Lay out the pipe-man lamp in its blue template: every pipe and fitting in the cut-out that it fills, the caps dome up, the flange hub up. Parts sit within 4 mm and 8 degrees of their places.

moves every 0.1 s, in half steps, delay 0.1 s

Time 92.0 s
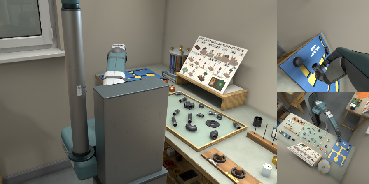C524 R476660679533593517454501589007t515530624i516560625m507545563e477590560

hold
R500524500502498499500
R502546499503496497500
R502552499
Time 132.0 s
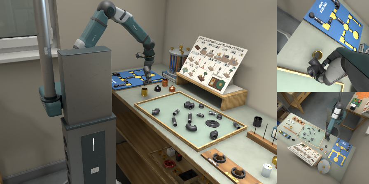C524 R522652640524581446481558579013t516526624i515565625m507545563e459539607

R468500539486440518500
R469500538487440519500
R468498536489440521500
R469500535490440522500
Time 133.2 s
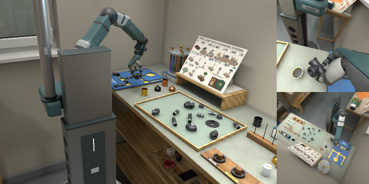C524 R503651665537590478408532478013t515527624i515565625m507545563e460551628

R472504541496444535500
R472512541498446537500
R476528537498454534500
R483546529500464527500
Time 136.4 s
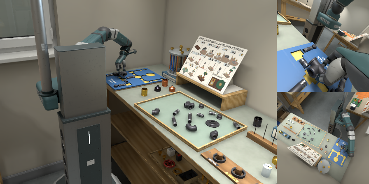C524 R473668712515597481433496426013t515527624i515565625m507545563e447586671

R500524497
R500514500
hold
R498500504500500500500
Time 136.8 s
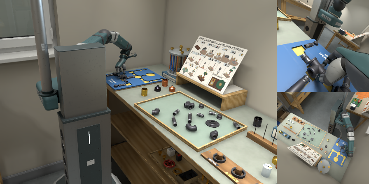C524 R474674712515597481433496426013t515527624i515565625m507545563e447590672

R497498505
R495500504
R498500501502500499500
R500502500504500499500
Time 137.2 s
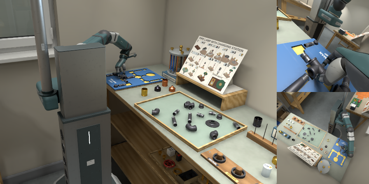C524 R473674713515597481433496426013t515527624i515565625m507545563e447591672

R500504500
R500504500
R501500502
R503500500
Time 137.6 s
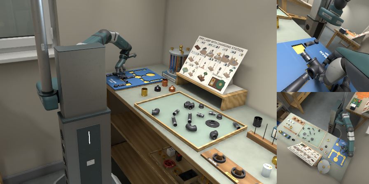C524 R473675713516597483433498426013t515527624i515565625m507545563e447590672

hold
R500500500
hold
Rt503519495i503482494
Rt501506499i501494499
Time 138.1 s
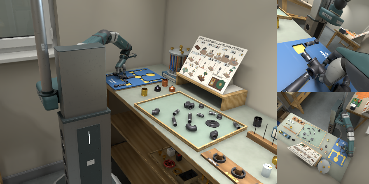C524 R474675713516597483433498426013t515527624i515565625m507545563e447590672

Rt500499500i500501500
Rt500497500i500503500
Rt500495500i500504500
Rt500483500i500516499m500499505
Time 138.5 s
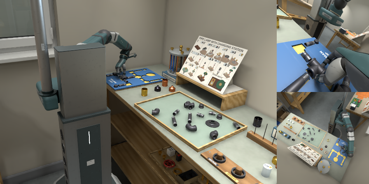C524 R474675713516597483433498426016t515525624i515568626m507545563e447590672

R500500500t500468499i500528499m500498507
Rt501460496i501530499m500498508
Rt501465494m500500506
Rt500487497i500510498m500501504
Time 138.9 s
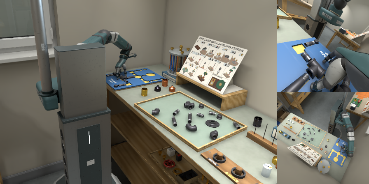C524 R474674713516597483433498426057t515496624i515595626m507543569e447590672

Rt499503501i500503499m500501503
Rt499507503
hold
hold
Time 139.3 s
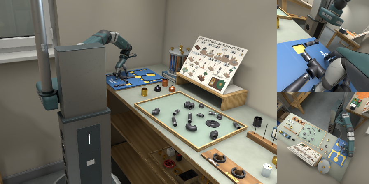C524 R474675713516597483433498426073t515486622i515604624m507543574e447590672

hold
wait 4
R500498500
R500494500
R500474500
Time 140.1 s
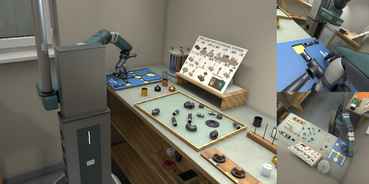C524 R474674713516597483433498426070t515489623i515604624m507543574e447590672

R500452500502502499500
R500430506504508489500
R498420513506518479500
R496430520509530468500
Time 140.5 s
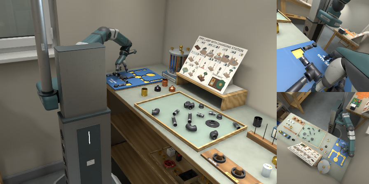C524 R474665714518597484431501428070t515489623i515604624m507543574e446583671

R495448525513540463500
R495466528516544460500
R498480528518548463500
R501490528518550466500
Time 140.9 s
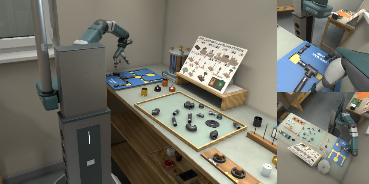C524 R474653719538591484418526449070t515489623i515604624m507543574e442572667

R501496528521552469500
R499500530523552472500
R501498528523552475500
R502500527524554479500
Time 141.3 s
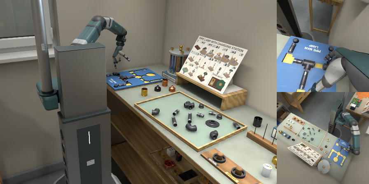C524 R474652725552583480415551488070t515489623i515604624m507543574e439566665

R502500527526556481500
R502500527527556485500
R504498529528556486500
R504500529529556491500
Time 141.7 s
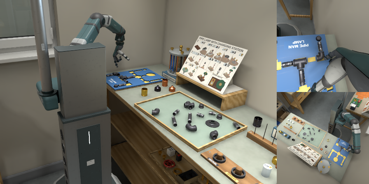C524 R474652731554580473426560531070t515489623i515604624m507543574e437562662

R502498527530556492500
R502498527530554495500
R502498527533554498500
R502500527533554501500
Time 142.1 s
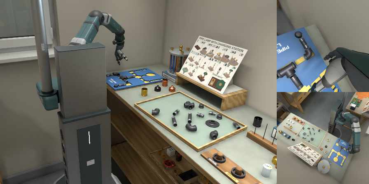C524 R475652737546583469451553569070t515489623i515604624m507543574e437558660

R503498524535554504500
R503498524535552507500
R503498524536550508500
R503508524538550510500
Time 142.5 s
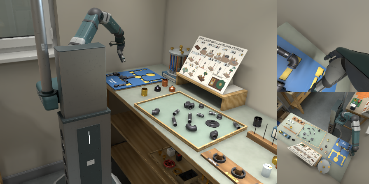C524 R475652742532591475483531593070t515489623i515604624m507543574e436554656

R503518521537548513500
R503536519533540514500
R502548514526530512500
R501536507515516505500
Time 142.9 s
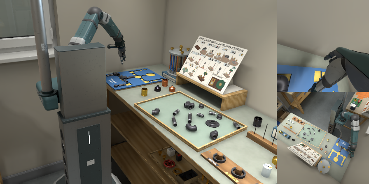C524 R475656748518598491514506599070t515489623i515604624m507543574e436553655

hold
R500500500
hold
hold
